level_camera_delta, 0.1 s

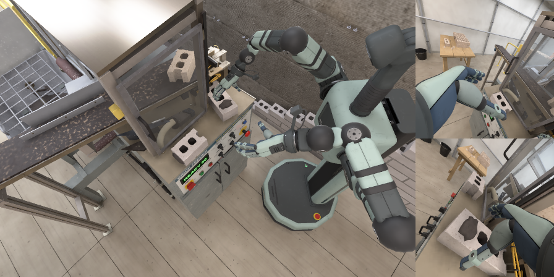R 12 942 718, -6 99 -14, -88 -12 -46, 81, tips 13 -24 96, 18 102 96, 4 103 97, -11 103 94. L 66 657 349, -54 46 70, 75 -12 66, 81, tips 13 10 103, 18 -89 104, 3 -89 105, -11 -90 102. Camera 2043, -8 88 46, 100 9 0

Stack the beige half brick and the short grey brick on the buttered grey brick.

R487515485503494500500t500500500i500500500m500500500r500500500 L500500500500500500500
